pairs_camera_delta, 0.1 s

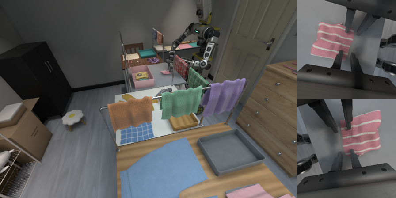R 285 -410 1684, -11 91 40, -97 0 -26, 24. L 297 -363 1620, -22 50 83, 97 0 26, 24. Base. Camera 1583, -6 -77 -64

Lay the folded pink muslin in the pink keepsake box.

R: position x=+15 y=-7 z=-1 rotation rx=+1.1 ry=+2.1 rz=-2.6 | L: position x=+16 y=-6 z=-1 rotation rx=+0.5 ry=+2.0 rz=-2.4 | base forward=+0 left=+0 turn_left=+0.0
